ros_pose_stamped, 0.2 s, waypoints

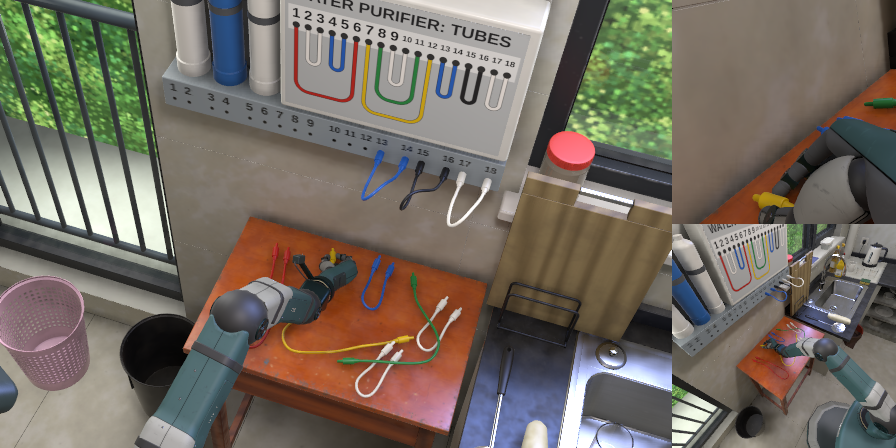R 815 -20 12, 68 52 -52, 59 -80 -3, 2, tips 16 35 124, 16 61 125, 7 44 66. Base. Camera -333 -455 1649, 59 22 -78, 40 -91 4
pose: {position: {x: 0.8150, y: -0.0201, z: 0.0116}, orientation: {x: -0.830, y: -0.266, z: -0.462, w: 0.166}}
gripper: {position: 0.0020}
thumb: {thumb_x: 0.0159, thumb_y: 0.0354, thumb_z: 0.1236}
index: {index_x: 0.0155, index_y: 0.0609, index_z: 0.1248}
middle: {middle_x: 0.0067, middle_y: 0.0438, middle_z: 0.0658}
base: {forward: 0.0000, left: 0.0000, turn_left: 0.000}

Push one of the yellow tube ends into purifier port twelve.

pose: {position: {x: 0.7983, y: 0.0285, z: 0.0076}, orientation: {x: -0.798, y: -0.272, z: -0.502, w: 0.190}}
gripper: {position: 0.0000}
thumb: {thumb_x: 0.0159, thumb_y: 0.0408, thumb_z: 0.1217}
index: {index_x: 0.0165, index_y: 0.0541, index_z: 0.1228}
middle: {middle_x: 0.0067, middle_y: 0.0448, middle_z: 0.0633}
base: {forward: 0.0000, left: 0.0000, turn_left: 0.001}
